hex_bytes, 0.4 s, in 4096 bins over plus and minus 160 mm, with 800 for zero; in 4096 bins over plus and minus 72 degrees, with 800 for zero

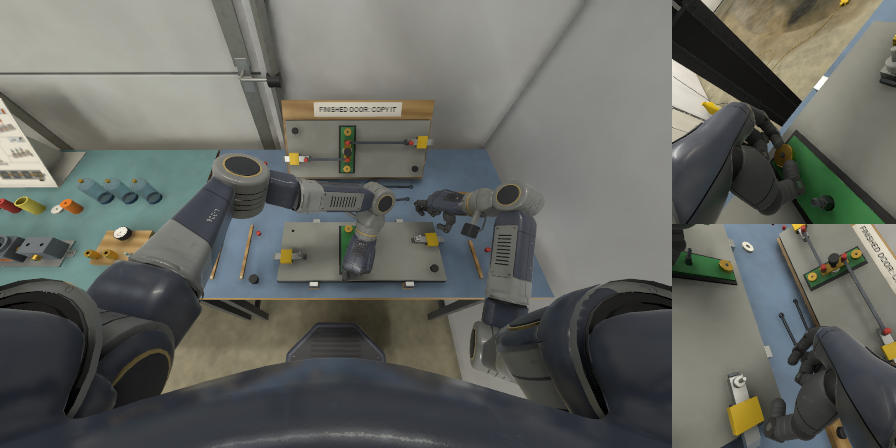R 276 583 342, 0 100 0, -70 0 71, 27, tips 16 18 107, 16 76 107, 7 44 74, -10 40 66, -21 39 59. L 43 650 222, 0 100 -1, 35 1 94, 9, tips 23 -31 106, 18 -63 108, 7 -45 62, -10 -43 56, -22 -41 51. Base. Head 0 60. Camera 692, 0 87 50, 100 0 0

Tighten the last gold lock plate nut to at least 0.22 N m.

800800800800800800B778008008008008008008008008008008008008008008008098037917F68047F0D357F98808197EF77780F8007FC8198038048167FE80681A800800800800800
